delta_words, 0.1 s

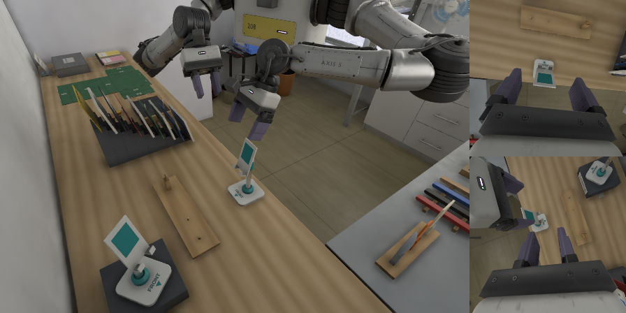R -65 288 599, 25 77 -60, -92 0 -38, 34. L 29 350 534, -36 91 -22, -51 0 86, 84. Camera 609, 0 65 76, 100 -1 0

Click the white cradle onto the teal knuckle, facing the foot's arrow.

L up 29 tipaway 0 open 10
